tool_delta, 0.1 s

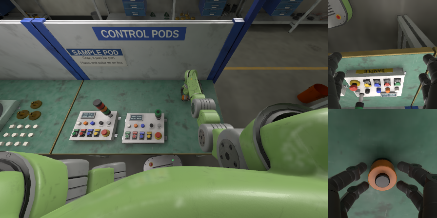R 185 801 544, 0 100 0, 17 0 -99, 48, tips 18 -32 147, 18 32 147, -18 32 147, -18 -32 147. L -586 654 -48, 3 95 32, -99 0 10, 126, tips 18 74 147, 18 -74 147, -18 -74 147, -18 74 147. Base. Head -10 62. Camera 838, 0 88 47, 100 0 0

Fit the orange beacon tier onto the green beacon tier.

R500500500500500500495t500504500i500497500m500497500r500503500 L500500500500500500500
